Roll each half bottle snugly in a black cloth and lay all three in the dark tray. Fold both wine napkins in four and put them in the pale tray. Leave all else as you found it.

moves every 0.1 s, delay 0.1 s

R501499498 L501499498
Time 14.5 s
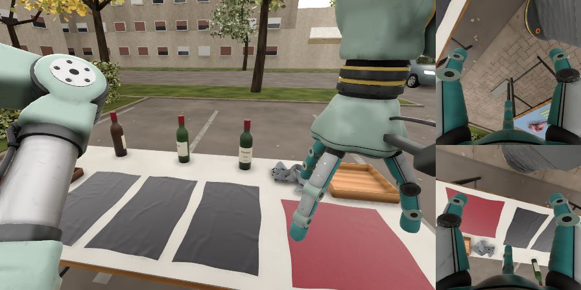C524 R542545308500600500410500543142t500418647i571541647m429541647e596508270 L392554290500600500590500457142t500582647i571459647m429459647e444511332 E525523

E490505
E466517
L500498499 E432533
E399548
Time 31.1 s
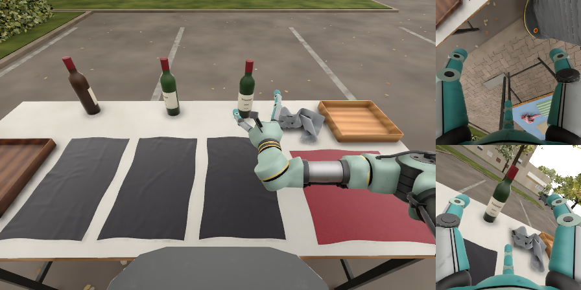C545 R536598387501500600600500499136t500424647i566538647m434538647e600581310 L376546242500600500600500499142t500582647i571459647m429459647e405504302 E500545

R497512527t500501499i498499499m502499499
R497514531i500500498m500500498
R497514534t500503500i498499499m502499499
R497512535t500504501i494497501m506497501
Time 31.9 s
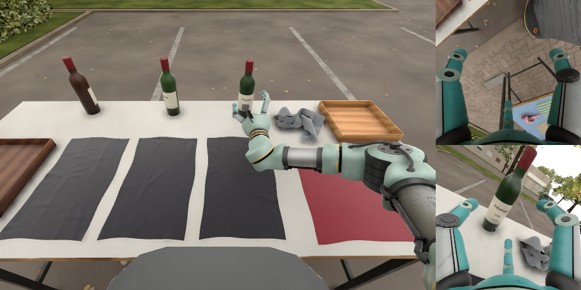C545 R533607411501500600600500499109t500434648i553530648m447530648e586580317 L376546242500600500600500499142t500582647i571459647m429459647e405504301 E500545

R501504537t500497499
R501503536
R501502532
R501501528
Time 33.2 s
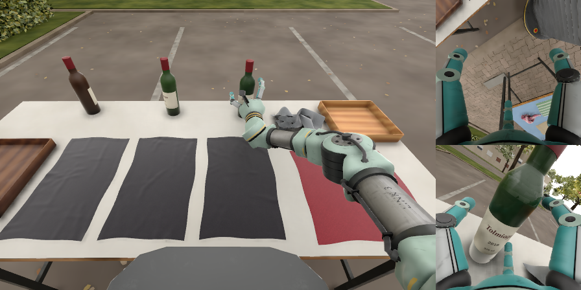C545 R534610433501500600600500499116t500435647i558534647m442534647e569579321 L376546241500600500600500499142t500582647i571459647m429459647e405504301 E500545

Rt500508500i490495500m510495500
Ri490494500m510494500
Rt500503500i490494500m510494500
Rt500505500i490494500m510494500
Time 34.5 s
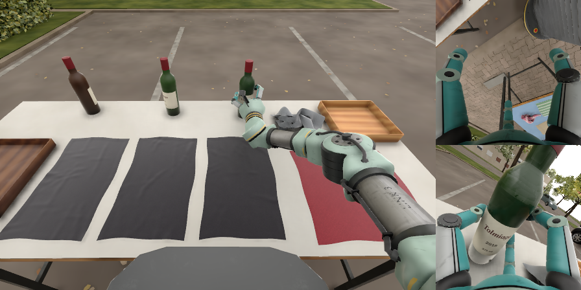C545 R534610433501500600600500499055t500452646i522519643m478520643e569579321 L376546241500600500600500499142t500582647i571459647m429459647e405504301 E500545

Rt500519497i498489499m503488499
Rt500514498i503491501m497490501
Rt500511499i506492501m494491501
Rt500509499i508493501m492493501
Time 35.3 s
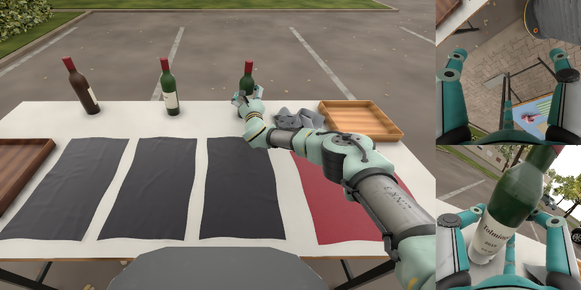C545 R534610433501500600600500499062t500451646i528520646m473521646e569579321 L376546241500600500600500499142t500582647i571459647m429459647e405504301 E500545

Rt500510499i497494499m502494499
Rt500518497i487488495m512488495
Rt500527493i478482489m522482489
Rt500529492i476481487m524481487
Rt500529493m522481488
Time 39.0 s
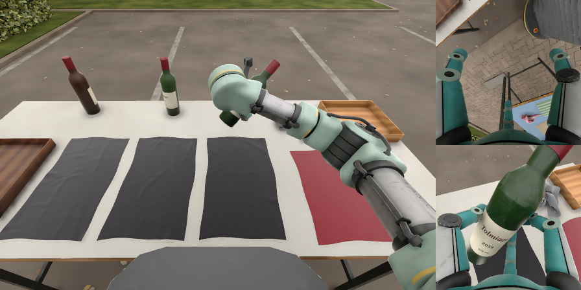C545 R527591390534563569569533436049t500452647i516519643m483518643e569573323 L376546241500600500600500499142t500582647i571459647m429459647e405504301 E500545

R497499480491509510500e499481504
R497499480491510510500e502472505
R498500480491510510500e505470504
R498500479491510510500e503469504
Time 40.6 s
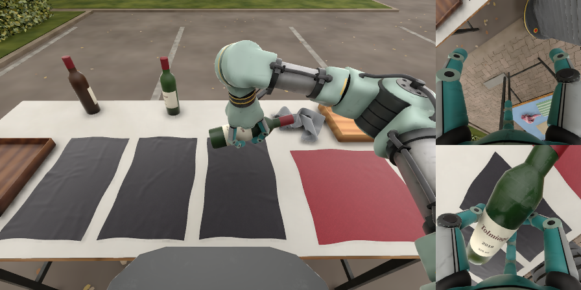C545 R522600356515597517516515402049t500451646i518518643m483518643e579551323 L376546241500600500600500499142t500582647i571459647m429459647e405503301 E500545

R498518462491510510500m507482493e516521495
R498520465491509510500e514524495
R499522472491509509500
R500524479492508508500m506482494
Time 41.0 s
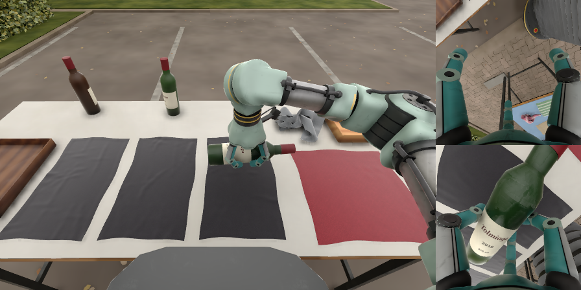C545 R520608343505600505503504400049t500451646i518518643m483518643e584559322 L376546241500600500600500499142t500582647i571459647m429459647e405504301 E500545

R501524486
R501523491498502503500
R501520495
R501514497
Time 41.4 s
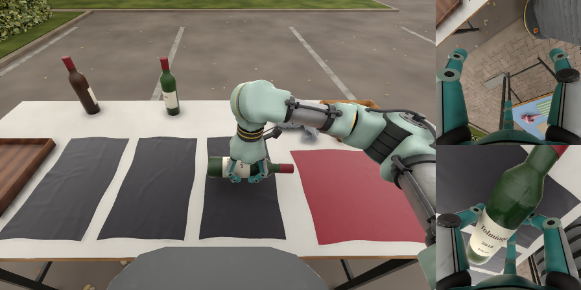C545 R520618339500600500498500400049t500451646i518518643m483517643e587567320 L376546241500600500600500499142t500582647i571459647m429459647e405504301 E500545

R501507498
hold
Ri493476491m505482494
hold
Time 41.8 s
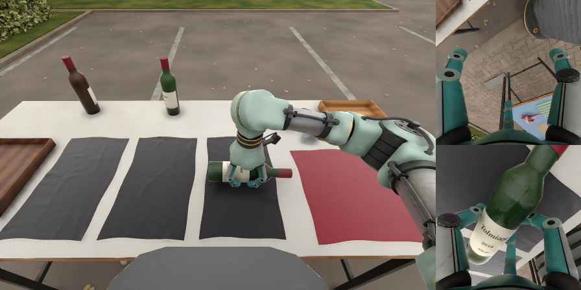C545 R520621339500600500498500400049t500451646i518518643m483517643e587569319 L376546241500600500600500499142t500582647i571459647m429459647e405504301 E500545

hold
R501499499501500500500
R502501499
R503505499
R504507499501499501500m504482494
R504506499
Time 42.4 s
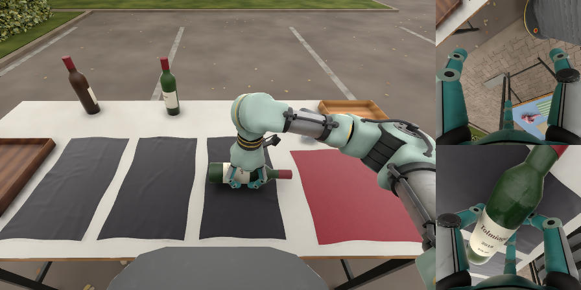C545 R521623339500600500498500400049t500451646i518518643m483517643e587571319 L376546241500600500600500499142t500582647i571459647m429459647e405504301 E500545

R503504498
R501501499501500500500
Rm503482495
R500497499
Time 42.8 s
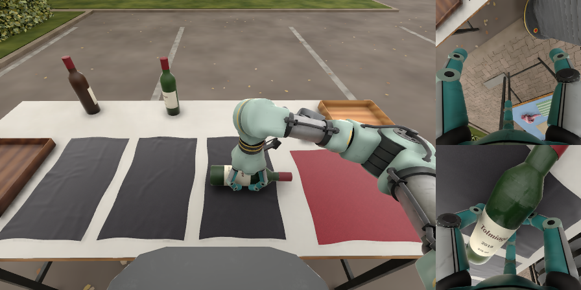C545 R521625339500600500499500400049t500451646i518518643m483517643e588573318 L376546241500600500600500499142t500582647i571459647m429459647e405504301 E500545

hold
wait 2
R501498499
R501499499
R501500499
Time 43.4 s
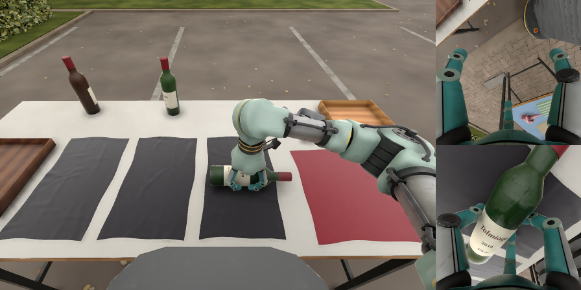C545 R521625339500600500499500400050t500451646i517518643m483517643e588574318 L376546241500600500600500499142t500582647i571459647m429459647e405504301 E500545

R501499499
R501499498m502481495
R501499498
R501500498
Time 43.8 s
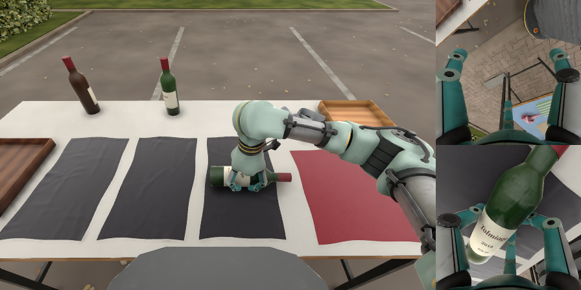C545 R521626339500600500499500400050t500450646i517518643m482517644e588574318 L376546241500600500600500499142t500582647i571459647m429459647e405504301 E500545

R501500499
hold
R501499499
R501499499
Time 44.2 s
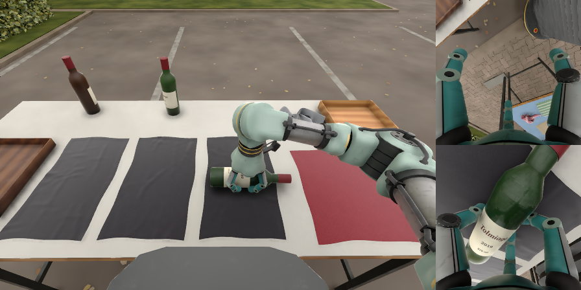C545 R521627339500600500499500400050t500450646i517518643m482517644e588575317 L376546241500600500600500499142t500582647i571459647m429459647e405504301 E500545

R501500499
R501500499
hold
R501497499
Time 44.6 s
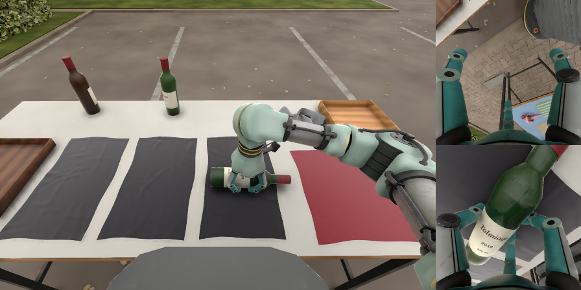C545 R521628339500600501499501400049t500450646i517518643m482517643e588576317 L376546241500600500600500499142t500582647i571459647m429459647e405504301 E500545

hold
R501497499
hold
Ri494477492m501481495
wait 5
R501500499500500500500t500521496i495485495m502488497
Rt500505500i499496500m500497500
Rt500499500i501500500m499500500
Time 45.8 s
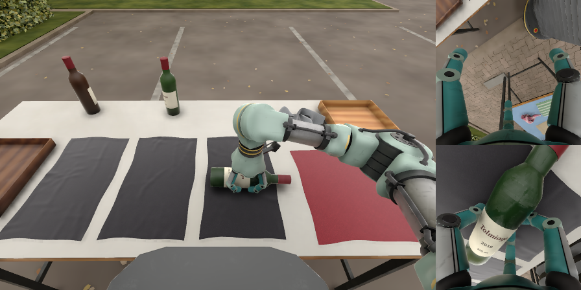C545 R521628339500600500499500400050t500450646i517518643m482517643e588576317 L376546241500600500600500499142t500582647i571459647m429459647e405504301 E500545

Rt500498500i502501500m498501500
Rt500498500i504501500m496501500
Rt500496500i508503501m492503501
Rt500488500i527511502m473511502
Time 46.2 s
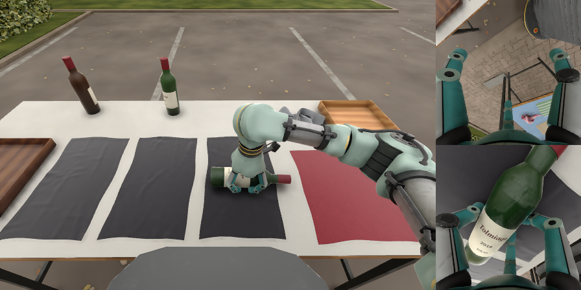C545 R521628339500600500499500400056t500446646i520520643m480518644e588576317 L376546242500600500600500499142t500582647i571459647m429459647e405504301 E500545

Ri525509503m476509503
Rt500496500i519505502
Rt500503500m492502500
Rt500507500m497500500
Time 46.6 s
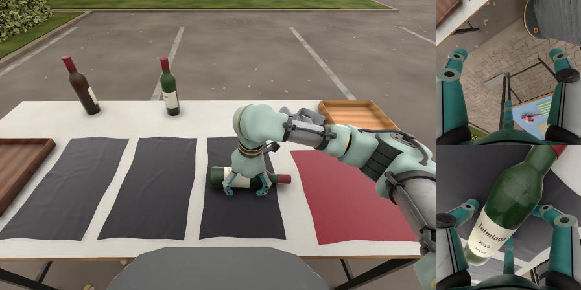C545 R521628339500600500499500400095t500437646i544528647m456527647e588576317 L376546242500600500600500499142t500582647i571459647m429459647e405504301 E500545

Rt500507500m498500500
Rt500506500i501500500
hold
hold
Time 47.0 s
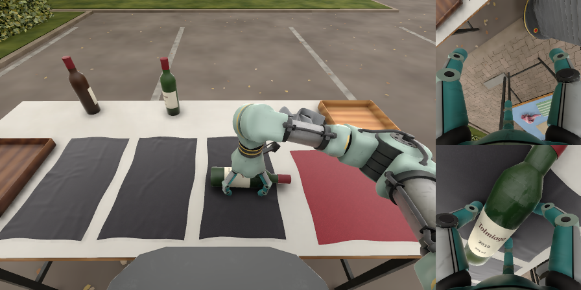C545 R521628339500600500499500400091t500445646i546527647m454527647e588576317 L376546242500600500600500499142t500582647i571459647m429459647e405504301 E500545

Rt500499500i503501500m498501500
Rt500496500i505502500m496502500
Ri504502500m496502500
hold
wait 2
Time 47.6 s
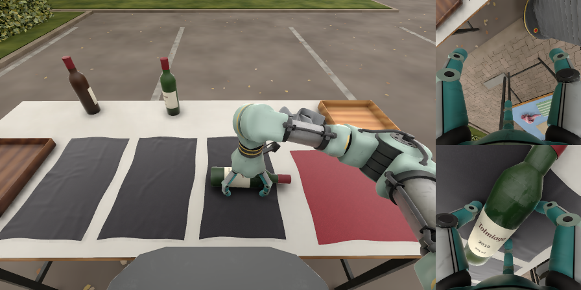C545 R521628339500600500499500400100t500442646i550529647m450529647e588576317 L376546242500600500600500499142t500582647i571459647m429459647e405504301 E500545

R501498499 L501498499
R501493499e499495500 L501493499e502497502
R501486499e499488500 L501486499e502489502
R501477499e499480500 L501477498e502481502
R501471498e499474501 L501471498e503475501
R501470498e499473501 L502470498e503474501
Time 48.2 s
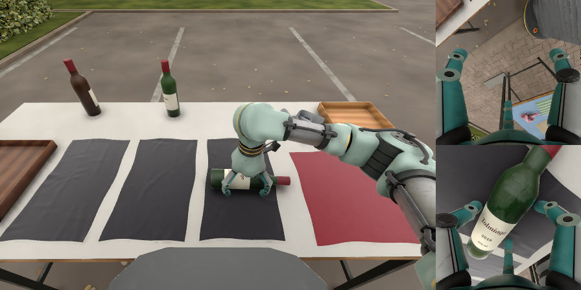C545 R521627339500600500499500400100t500442646i550529647m450529647e588574318 L375545241500600500600500499142t500582647i571459647m429459647e406502301 E500545

R501471499e499474501 L502471499e503475502
R501474499e498476500 L501474499e502477503
R500475500e498476500 L501474499e502477503
R500475499e498476500 L501475499e502477503
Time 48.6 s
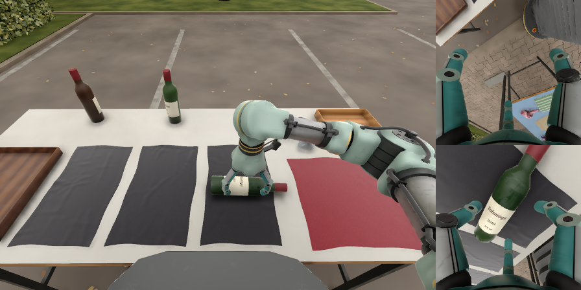C545 R521626339500600500499500400100t500442646i550529647m450529647e588573318 L376544242500600500600500499142t500582647i571459647m429459647e406501301 E500545

R501474499e499476500 L501474499e502477503
R501474499e499477500 L501475499e502477503
R501477499e499479499 L501477499e500479503
R501483499e498484499 L502483498e499484505
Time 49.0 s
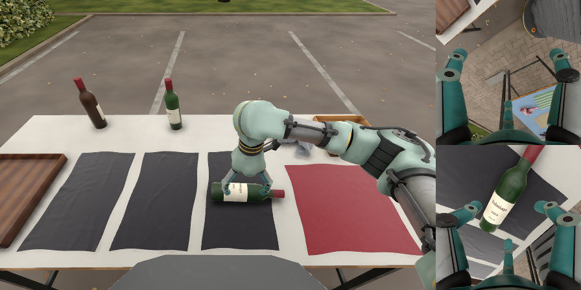C545 R521626339500600500499500400100t500442646i550529647m450529647e588573318 L375544242500600500600500499142t500582647i571459647m429459647e406501301 E500545

hold
hold
L501499499
hold
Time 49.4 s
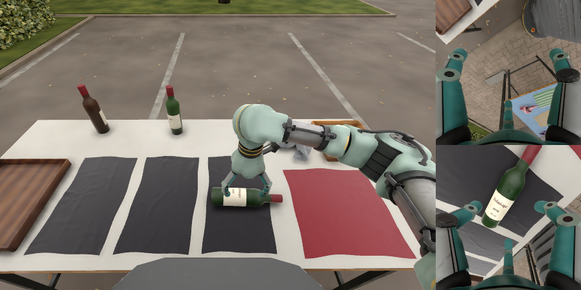C545 R521629339500600500499500400100t500442646i550529647m450529647e588576317 L376547241500600500600500499142t500582647i571459647m429459647e405504301 E500545

hold
hold
hold
L501497499
L502497499499499501500
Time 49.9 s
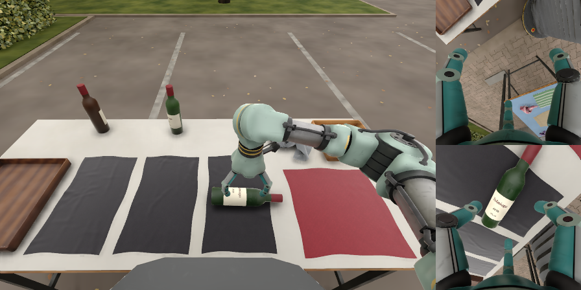C545 R521628339500600500499500400100t500442646i550529647m450529647e588576317 L376546242500600500600500499142t500582647i571459647m429459647e405504301 E500545

L502496499498499502500
L504495499497498503500
L504493500496498503500
L505492500496497504500
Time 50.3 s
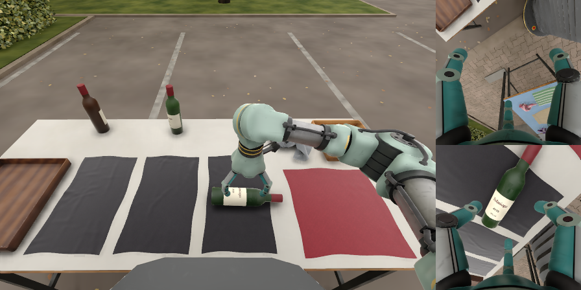C545 R521628339500600500499500400100t500442646i550529647m450529647e588576317 L376545242497600496600503501142t500582647i571459647m429459647e407505303 E500545

L506490500495496505500
L507490501494496507500
L508489502492496508500
L509488504491496509500
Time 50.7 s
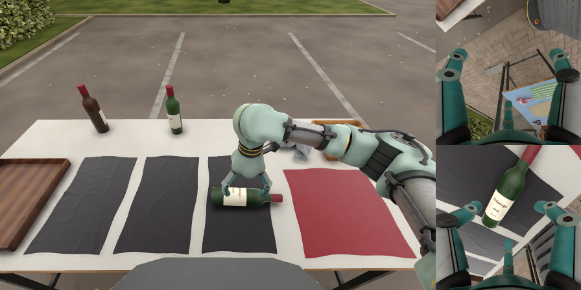C545 R521628339500600500499500400100t500442646i550529647m450529647e588576317 L378542242490599488599511506142t500582647i571459647m429459647e409509307 E500545

L510487505491495509500e511525519
L511486506491495511500
L511486507490495512500
L512486509489496513500
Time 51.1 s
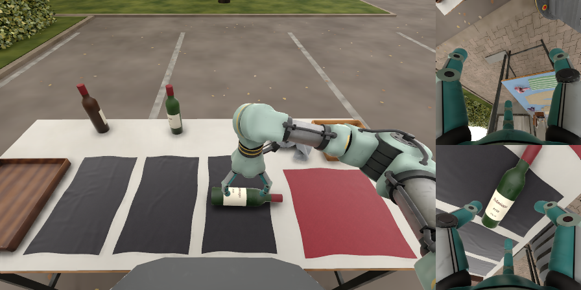C545 R521628339500600500499500400100t500442646i550529647m450529647e588575317 L381537244478594476596525509142t500582647i571459647m429459647e413518313 E500545

L514487512489496514500
L516488514488496515500
L517489516488497517500
L517490518488498517500
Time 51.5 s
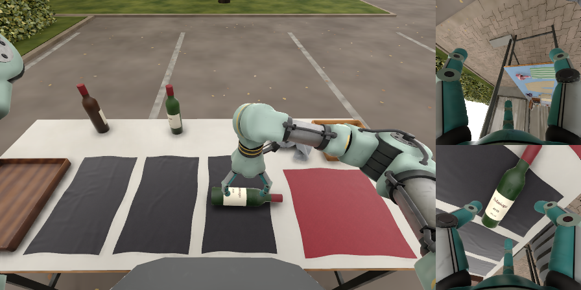C545 R521628339500600500499500400100t500442646i550529647m450529647e588575317 L385533249462584461589545509142t500582647i571459647m429459647e419531320 E500545

L518492520488500518500
L519494521488501519500e520553512
Re499501500 L521496523488503520500e521556509
L522499525489504520500
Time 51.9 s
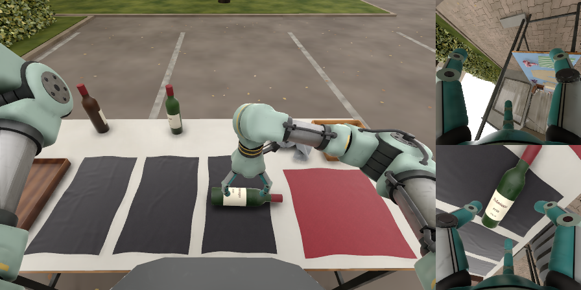C545 R521628339500600500499500400100t500442646i550529647m450529647e588576317 L392530257443565450576566499142t500582647i571459647m429459647e426549325 E500545

L522503526489506520500
L523507526489508520500
L524510526489510520500
L524514526489513520500
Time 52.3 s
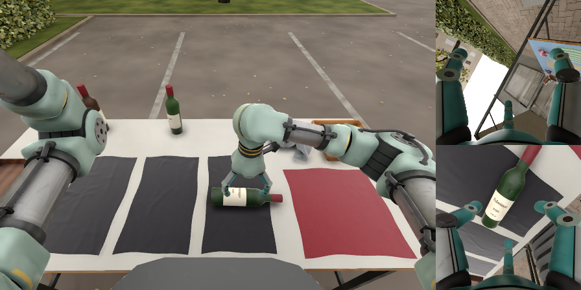C545 R521628339500600500499500400100t500442646i550529647m450529647e588575317 L399532267424540448555581482142t500582647i571459647m429459647e435571324 E500545

L524517525490515519500
L525520524489516517500
L526518521486513516500e523567470
L530509517477505519500e507566463
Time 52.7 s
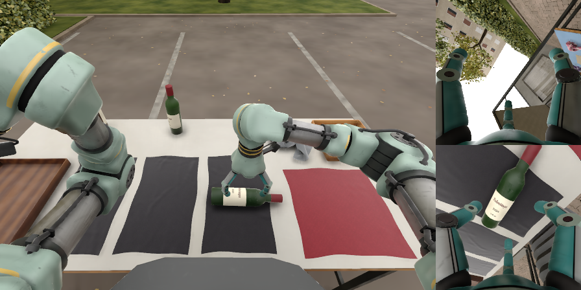C545 R521628339500600500499500400100t500442646i550529647m450529647e588575317 L408538277409513460530587462142t500582647i571459647m429459647e444595317 E500545

L535499516468494524500e486563457
L543495519462486530500e469559451
L551500525460484534500e461554445
L559511531460485537500e459548440
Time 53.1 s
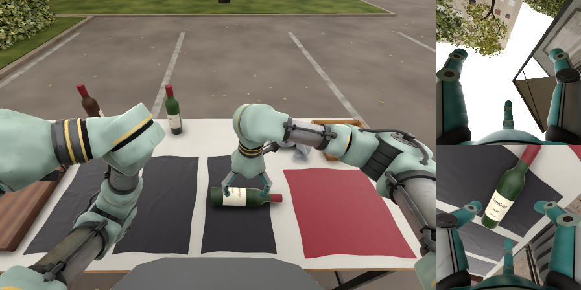C545 R521628339500600500499500400100t500442646i550529647m450529647e588575317 L424536284418464456508569428142t500582647i571459647m429459647e436617300 E500545

L566527533460486540500e458542435
L572543534459484545500
L571551533463473548500e443515444
L561549534473458549500e434493466
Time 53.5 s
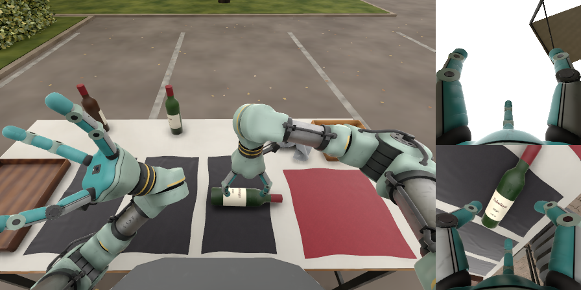C545 R521628339500600500499500400100t500442646i550529647m450529647e588576317 L450548297462411475501526404142t500582647i571459647m429459647e419629276 E500545

L550544531490448549500e432472490
L545533516509452545500e437457512
L542522495524464539500e447447527
L536517479533475532500e456443532
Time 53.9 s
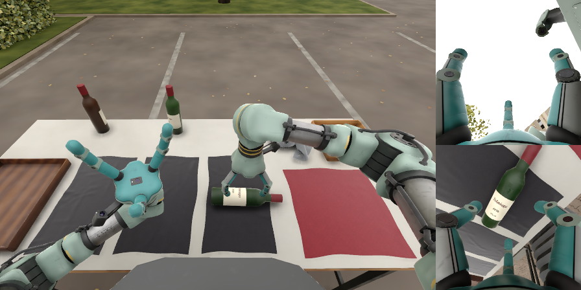C545 R521628339500600500499500400100t500442646i550529647m450529647e588576317 L470562303530409471538539416142t500582647i571459647m429459647e398617277 E500545

L528521475536481528500e462441530
L518527477538483525500e465440524
L507533482539484523500e467440517
L497537485540487521500e469441510
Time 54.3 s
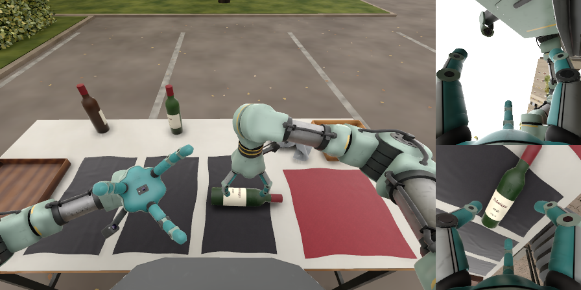C545 R521628339500600500499500400100t500442646i550529647m450529647e588576317 L479573295564443448534581453142t500582647i571459647m429459647e384596285 E500545

L493540480541495518500e478449509
L496538471538507516500
L500536465533516515500
L501534466529520516500
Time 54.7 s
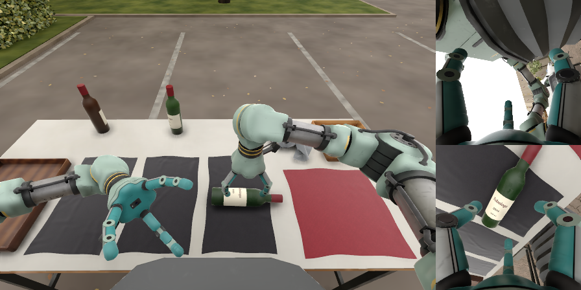C545 R521628339500600500499500400100t500442646i550529647m450529647e588576317 L478589285569486429515599496142t500582647i571459647m429459647e379582289 E500545

L500533472528521515500e513490522
L497534479528520515500e515492522
L494534486527518514500e515492520
L493533493527516514500e514490519
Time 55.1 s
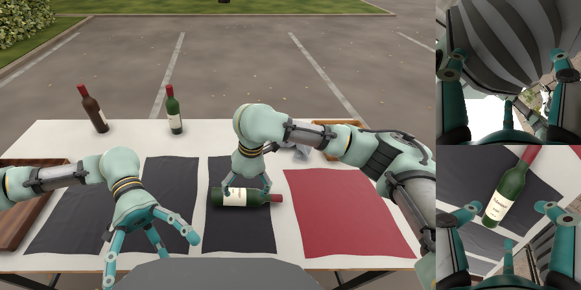C545 R521628339500600500499500400100t500442646i550529647m450529647e588575317 L475603276549524416500596528142t500582647i571459647m429459647e384579296 E500545

L492531499527514513500e514489518
L492529505527513513500e514488518
L493527511527512512500e513488517
L493523515526510511500e515488516
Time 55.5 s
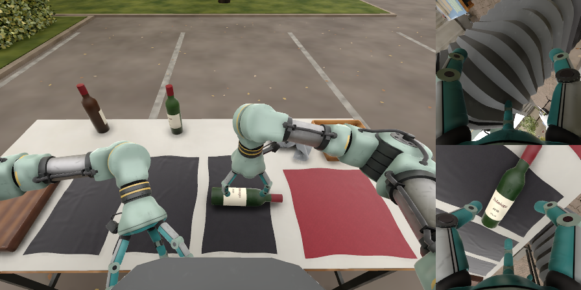C545 R521628339500600500499500400100t500442646i550529647m450529647e588575317 L472615278528558424493581559142t500582647i571459647m429459647e388575302 E500545

L494520518525509509500e513488514
L495517521524508508500e512488513
L497514523524507508500e512488513
L498511524523506507500e512489512
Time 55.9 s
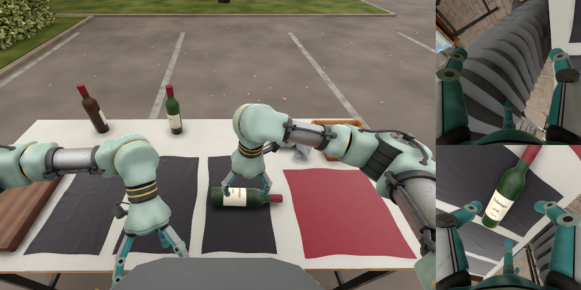C545 R521628339500600500499500400100t500442646i550529647m450529647e588576317 L469623286514581443493558581142t500582647i571459647m429459647e392571307 E500545

L499507524522505506500e512489511
L500505524520505505500e511490510
L500502524519504504500e509490508
L501501523518504503500e510489508
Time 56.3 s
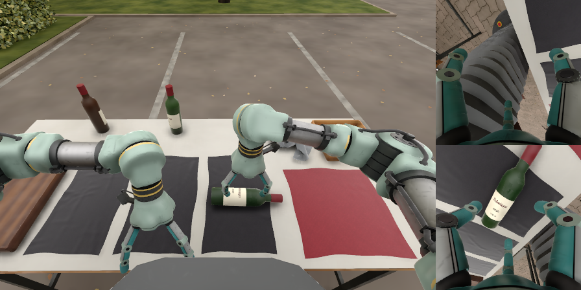C545 R521628339500600500499500400100t500442646i550529647m450529647e588575317 L469626296505594465495535594142t500582647i571459647m429459647e396567310 E500545

L502499521517503503500e508491507
L503498519515503502500e508494506
L503496518514502502500
L503496516512502501500
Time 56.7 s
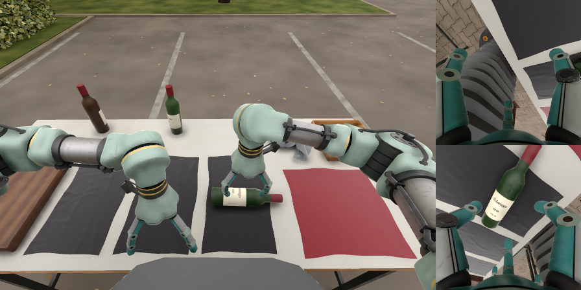C545 R521628339500600500499500400100t500442646i550529647m450529647e588576317 L469626305501599484498516599142t500582647i571459647m429459647e399564312 E500545

L503496513511502501500
L503496511509502501500
L503496509507501501500
L502497507505501500500
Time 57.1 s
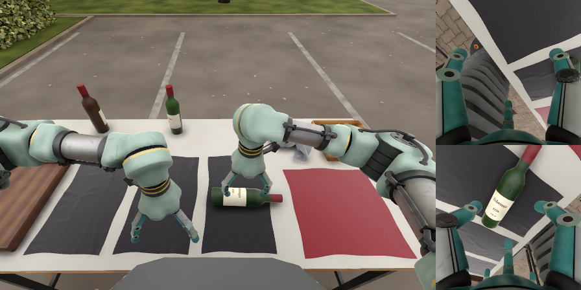C545 R521628339500600500499500400100t500442646i550529647m450529647e588576317 L470625310500600496500504600142t500582647i571459647m429459647e401561314 E500545

L501497504504500500500
L501498502503500500500
hold
hold
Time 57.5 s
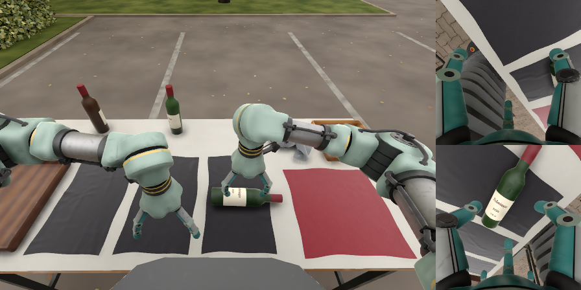C545 R521628339500600500499500400100t500442646i550529647m450529647e588576317 L471625312500600500500500600142t500582647i571459647m429459647e401561314 E500545

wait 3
L500498498
L500497498
hold
L500498498
hold
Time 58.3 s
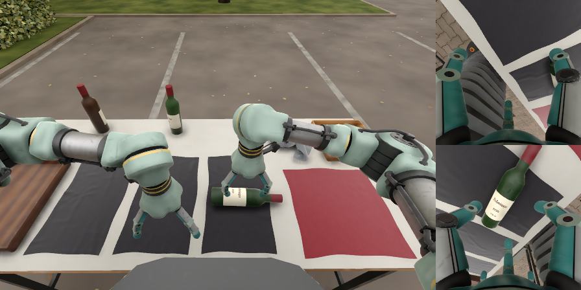C545 R521628339500600500499500400100t500442646i550529647m450529647e588576317 L470624311500600500500500600142t500582647i571459647m429459647e401560314 E500545

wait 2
R501499497t500511500i493496500m507496500 L502500499t500492500i493504500m507504500
R503499494t500514500i490494500m510494500 L503500499t500488500i490506500m510506500
R505499492i490494500m510494500 L505501498t500489500i490506500m510506500
R506499490t500510500i490494500m510494500 L506501498t500491500i491505500m509505500
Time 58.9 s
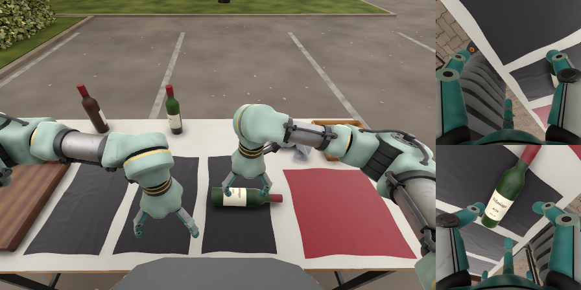C545 R522628338500600500499500400082t500453647i543525647m457525647e589576317 L471625311500600500500500600129t500573647i563464647m437464647e402561314 E500545

R508499487t500511500i490494500m510494500 L508502498t500494500i490506500m510505500
R509500485t500511500i489494500m510494500 L509503498t500495500i490506500m510505500
R509501484t500510500i489494500m510494500 L509504498t500495500i491505500m509505500
R509502485t500506499i492496498m508495498 L509505498t500493500i490505500m509506500
